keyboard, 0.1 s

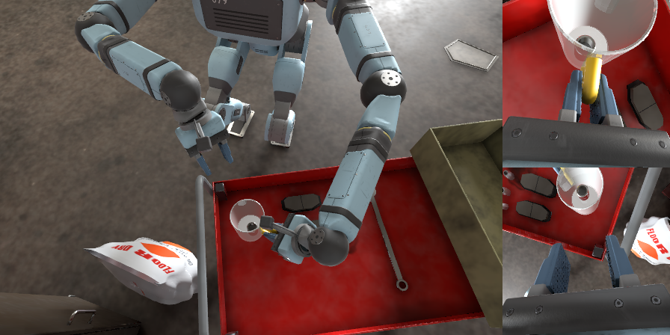R -106 538 296, 28 84 -45, -84 0 -54, 45. L 23 677 165, -58 75 32, 49 0 87, 14. Camera 1511, -4 89 46, 100 5 0

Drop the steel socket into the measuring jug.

R> a3 r1 w4 L> x14
